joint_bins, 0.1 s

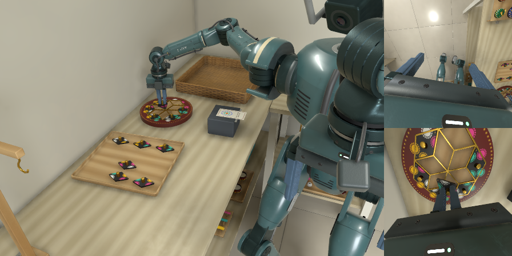R joints 82 127 -104 79 -81 71 -87, 45 -720 84, 0 0 -100, -60 80 0, 11. L joints 136 18 -123 63 -45 98 -145, 516 152 426, 0 0 -100, 0 -100 0, 110. Torso joints 353. Base. Camera 832 207 749, -60 -57 -56, -67 74 -4

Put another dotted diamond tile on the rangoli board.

131 133 125 118 131 128 88 1 128 128 128 128 128 128 128 255 128 128 128 128
